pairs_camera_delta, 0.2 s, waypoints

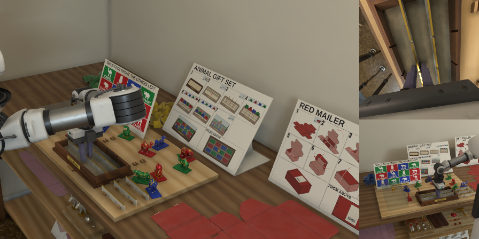R -324 128 1655, -6 90 44, 78 -23 58, 14. Base. Camera 913, 5 -89 -44

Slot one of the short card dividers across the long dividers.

position x=+0 y=-8 z=-4
